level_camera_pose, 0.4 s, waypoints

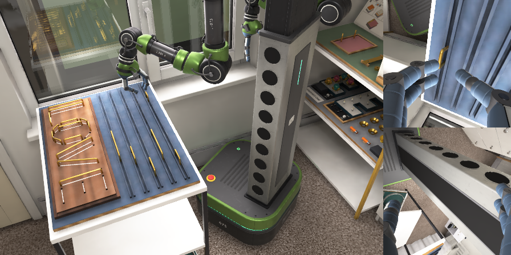R 266 844 1434, 34 71 -61, 72 -62 -32, 126, tips 0 -75 146, 12 74 147, -12 74 147. L -266 891 1263, 26 96 14, -84 30 -45, 22, tips 0 20 146, 12 -19 147, -12 -20 147. Base. Camera 1754, -3 67 75, 100 5 0
R566711609534571439572438468126t500500500i500500500m500500500 L434723566526596514416530455022t500500500i500500500m500500500 B500500500

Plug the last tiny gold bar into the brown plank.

L439725567528595512411531466022
